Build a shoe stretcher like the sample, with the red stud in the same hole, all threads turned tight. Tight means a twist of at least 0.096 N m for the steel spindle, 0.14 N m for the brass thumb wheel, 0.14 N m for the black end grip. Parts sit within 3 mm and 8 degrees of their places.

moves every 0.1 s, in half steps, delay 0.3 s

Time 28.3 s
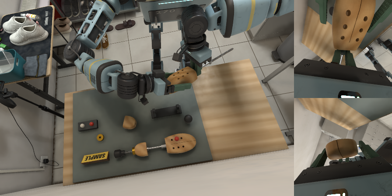C568 R518654323589535529455553572096e413653357 L533658333516595474451530581015e599597361

R500496500509488482500
R499498502505494491500
hold
hold
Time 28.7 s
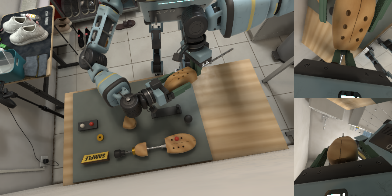C568 R517653324587504550456554572096e422664356 L533658333516595474451530581015e599597361

hold
R498502499499502502500
R496502498499504502460
R498502499500502500460
R500500500500500500460
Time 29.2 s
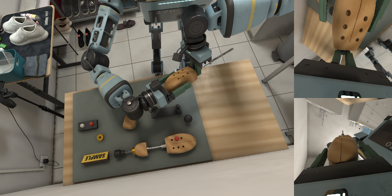C568 R517653324585499552457554572096e424665356 L533658333516595474451530581015e599597361

R500500500500500500460
R500500500500500500490
R499500502500500500490
R500500500507500504490 L500498500498500499500
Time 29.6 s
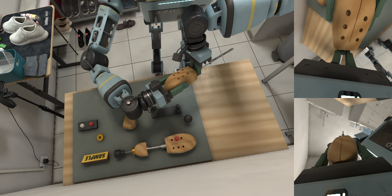C568 R517653324586500551457554573077e423665356 L533658333516595474451530581015e599597361

R500500500540500523500 L500498500495500497500
R500500500574500544500 L500498500491500495500
R499500502589500554500 L500496500489502495500
R499500502591500555500e486464493 L500496500489502495500
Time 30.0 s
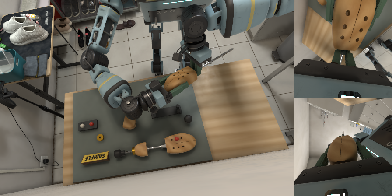C568 R517653324586500551456548576077e423665356 L533658333517595474451531581015e599597361

R499500502593500556500 L500496500489502495500
R500500500593500556500 L500496500489500495500
R500500500593500556500 L500498500489500495500
R500500500593500556500e492462494 L500498500489502495500
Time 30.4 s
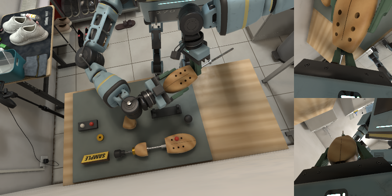C568 R517653324586499550452472583077e420660355 L533658333521592467453540579015e597595361

R499500502591500555500 L500496500489502495500
R497500501593500556500 L498496499489502495500
R498500499593500556500 L498496499489500495500
R500502500593500556500e502462492 L500498500489500495500
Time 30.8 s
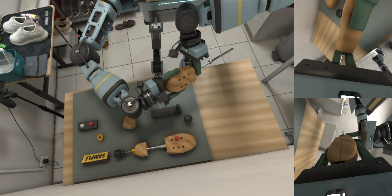C568 R517653324586500550473416546077e418652353 L533658333525588461454547576015e595594362

R500502500591500555500 L500498500489502495500
R500500500591500555500 L500496500489502495500e487484507
R500500500591500555500 L500496500489500495500
R499500502593500556500 L500496500489500495500
